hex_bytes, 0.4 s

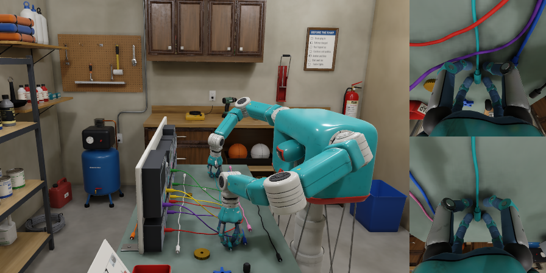R 65 610 1600, -1 98 21, -74 -15 66, 30, tips 0 -21 123, 22 0 123, 0 22 123, -22 0 123. L 97 611 946, 0 98 -19, 67 14 73, 30, tips 0 21 123, 22 0 123, 0 -22 123, -23 0 123. Base. Camera 626, 0 24 97, 100 -2 0

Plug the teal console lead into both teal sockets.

7FE8017F4800800800D8A80085D7FA7A38007FD8007A27FE85D8008018098057F8800800800D5F80078D7FB7A88007F680084F80284D800802800800800
